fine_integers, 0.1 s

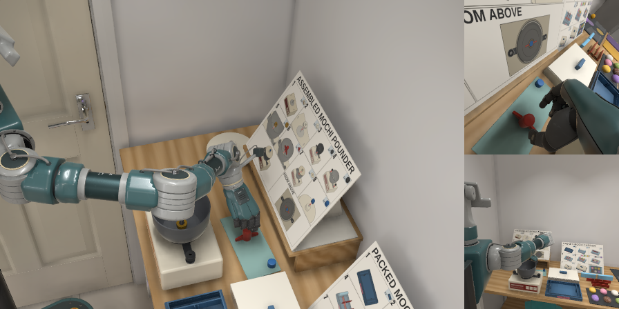R 594 -298 85, 7 9 -99, 0 -100 -9, 26, tips 15 18 124, 16 75 125, 6 43 74, -10 40 66, -22 39 60. Base. Camera -43 -1171 1449, 39 58 -71, 85 -53 3
59417,-29769,8493,-30493,38,-1146,2583,1486,1835,12421,1551,7499,12512,608,4337,7407,-1010,4013,6578,-2172,3913,5980,0,0,0

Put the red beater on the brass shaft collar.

59507,-29720,7808,-30498,35,-1148,2553,1471,1824,12420,1552,7411,12507,608,4353,7399,-1018,3971,6518,-2112,3916,5904,0,0,-4
